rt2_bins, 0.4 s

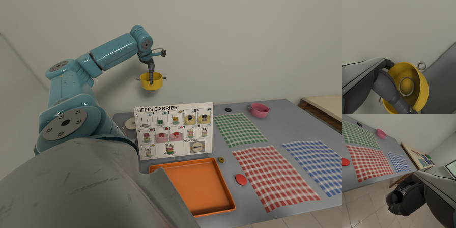R 425 -241 201, 0 0 -100, 100 0 0, 37, tips 15 19 124, 21 71 125, 4 70 125. L 366 632 347, -4 -6 -100, -49 -87 7, 96, tips 15 23 117, 21 -111 120, 4 -110 124. Base. Head 55 42. Camera 103 68 629, 43 61 -67, 82 -57 0

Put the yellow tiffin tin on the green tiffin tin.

0 128 128 128 128 128 128 198 128 128 128 128 128 128 128 128 128 80 108 125 128 128 128 0 128 129 128 128 129 128 128 129 129 128 128 128 128 128
